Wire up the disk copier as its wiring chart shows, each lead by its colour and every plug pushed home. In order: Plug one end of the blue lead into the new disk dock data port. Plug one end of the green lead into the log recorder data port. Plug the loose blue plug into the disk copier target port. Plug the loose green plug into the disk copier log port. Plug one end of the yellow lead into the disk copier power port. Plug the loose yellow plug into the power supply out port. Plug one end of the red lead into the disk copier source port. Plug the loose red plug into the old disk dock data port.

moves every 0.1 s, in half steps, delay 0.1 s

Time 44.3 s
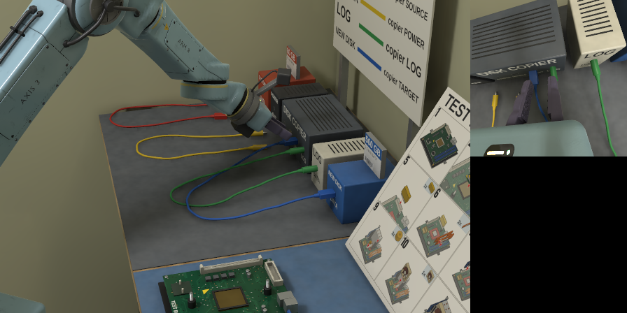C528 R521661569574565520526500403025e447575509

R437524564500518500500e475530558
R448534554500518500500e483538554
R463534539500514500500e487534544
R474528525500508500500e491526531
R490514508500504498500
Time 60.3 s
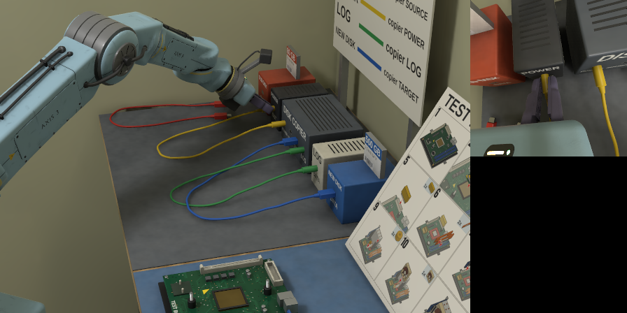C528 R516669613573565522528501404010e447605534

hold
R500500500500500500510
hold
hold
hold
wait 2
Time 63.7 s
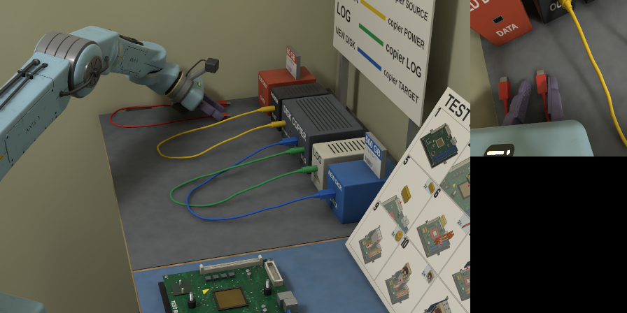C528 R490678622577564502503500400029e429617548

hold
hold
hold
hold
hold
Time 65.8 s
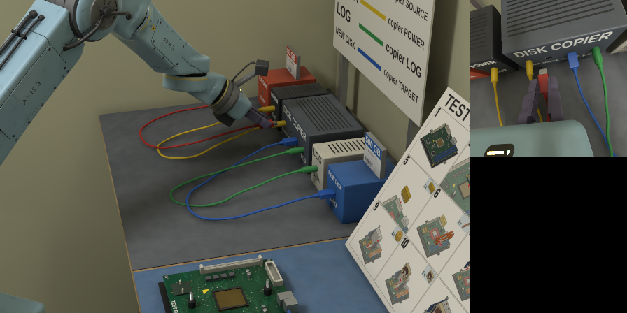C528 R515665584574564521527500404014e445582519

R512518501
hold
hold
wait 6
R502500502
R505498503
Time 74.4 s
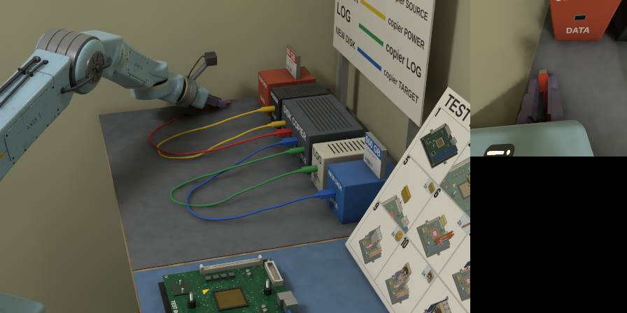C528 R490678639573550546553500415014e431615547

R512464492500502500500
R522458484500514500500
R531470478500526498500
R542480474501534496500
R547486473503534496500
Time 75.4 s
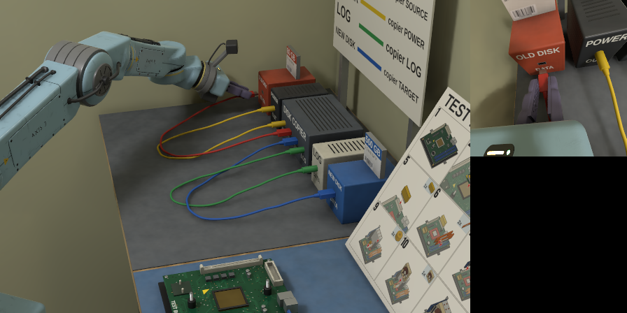C528 R505669632584548524528500404014e433621547

hold
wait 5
R504500501
R508498502498498498500
R510498502
R509498504
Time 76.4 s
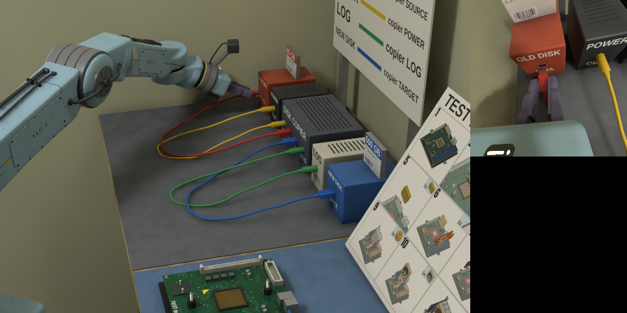C528 R506669633585547525528499404014e434622547

R509500504
R510500502
R510500502
R510498502
R510500502
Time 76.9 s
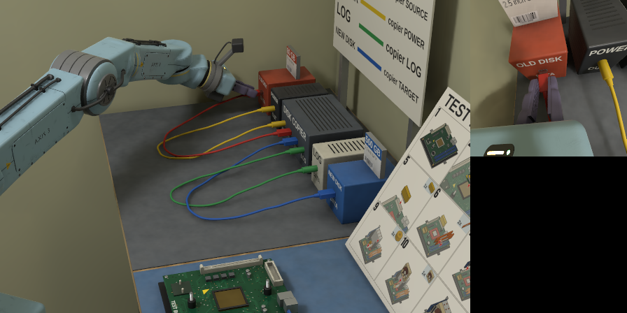C528 R508669633584548525529499404014e435626547

R514500501
R516500501
R518500502
R520502500
R524502501
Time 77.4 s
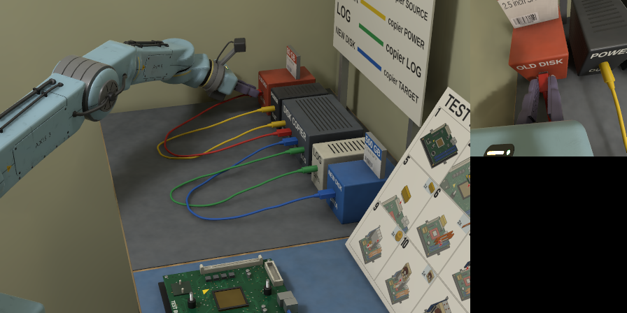C528 R510669634584548525529499404014e435628547

R522502501
R527502500
R529502500
R533504501
R504502499500500498500
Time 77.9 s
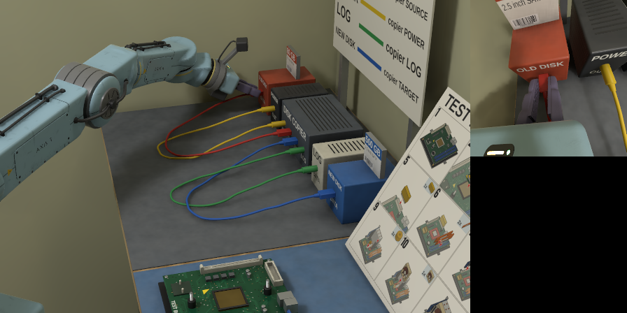C528 R510669634584549524528499404014e436632548

hold
hold
R507502497
hold
hold
R503500495501500496500
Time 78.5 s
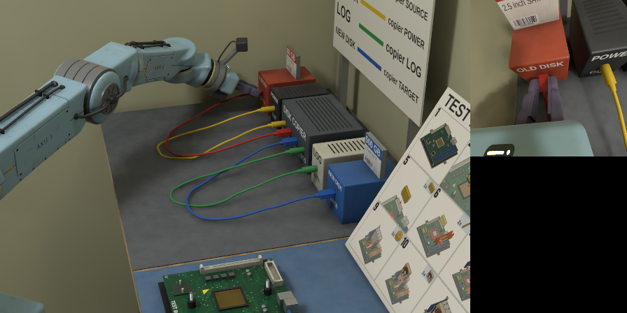C528 R510669634584549524528499404014e436630548

R501500494
R499500494
hold
hold
R500498500500500500500
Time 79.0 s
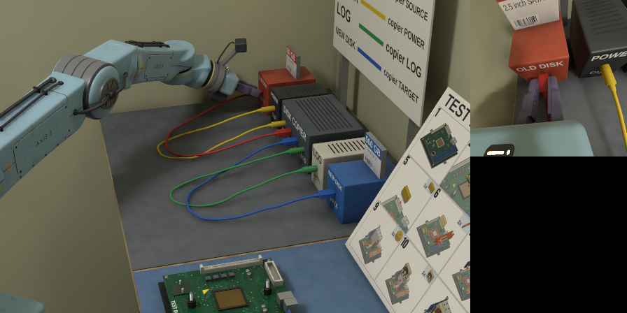C528 R510669634584547526529500404014e435627547

hold
hold
hold
R500500500
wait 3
R500500500500500500510
R500500500500500500509
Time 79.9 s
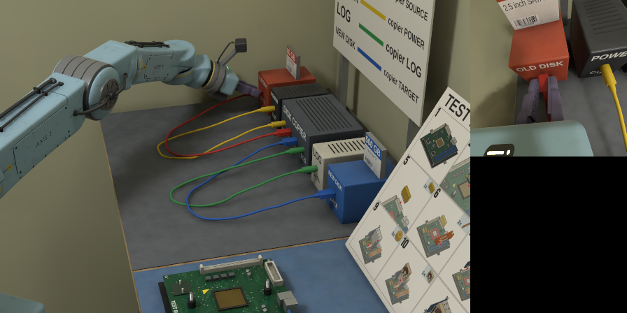C528 R510669634584547526529499404014e435628547

hold
hold
hold
hold
R493478492500502500500
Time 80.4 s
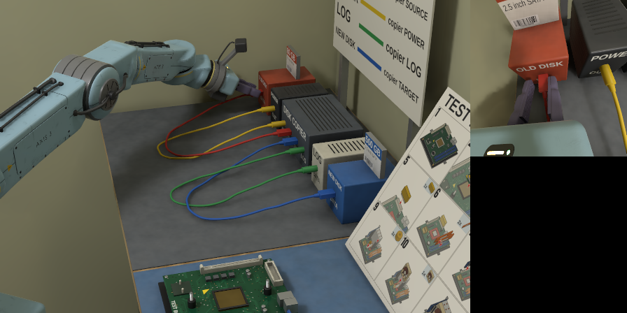C528 R510669634584547526529499404024e435628547

R487456483500502500540
R483438466500502502540
R480440449499502504540
R480440428499502504540
R481444414499502504500
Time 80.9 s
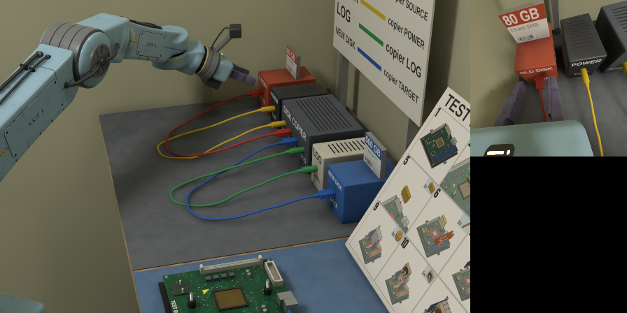C528 R506658627584548524528500404045e433608543

R481448406499504506500
R479450404499504506500e487398434
R483452408499504506500e488410432
R484454413e485422436
R484464431499502504500
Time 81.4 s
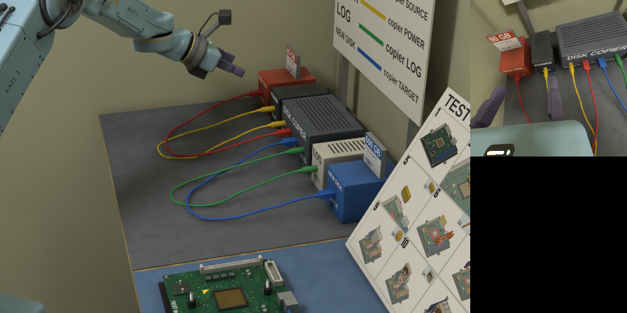C528 R501642600583552522526500403072e427574523

R490476453
R497488475498502502500
hold
hold
hold
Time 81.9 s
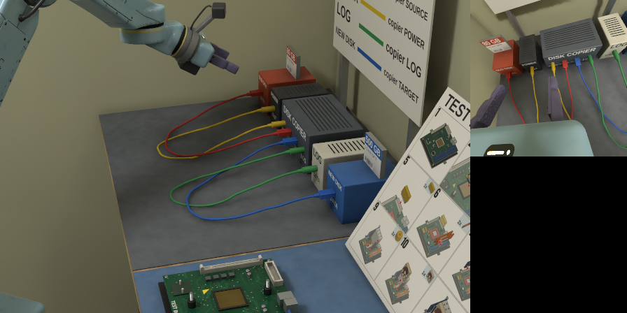C528 R499638591582553521525500403072e426569517

hold
hold
hold
hold
hold
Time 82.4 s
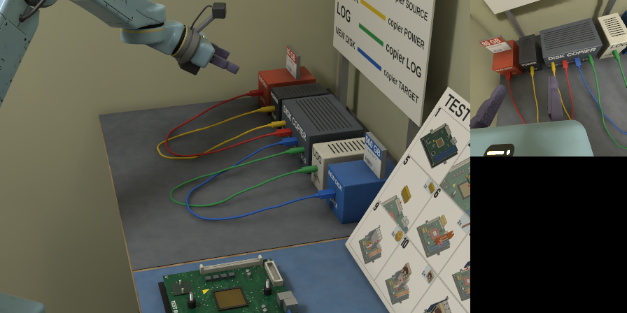C528 R499638591582553521525499403072e426569518

hold
hold
hold
hold
hold
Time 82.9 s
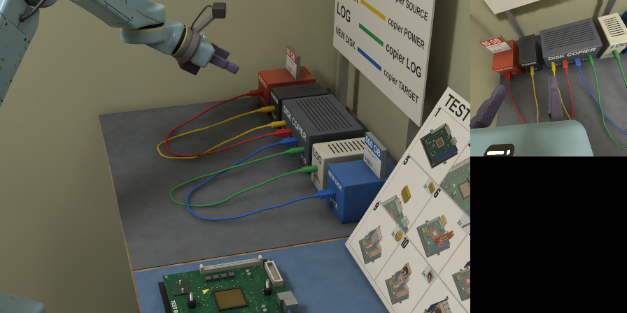C528 R499638591582553521525499403072e426569518

done
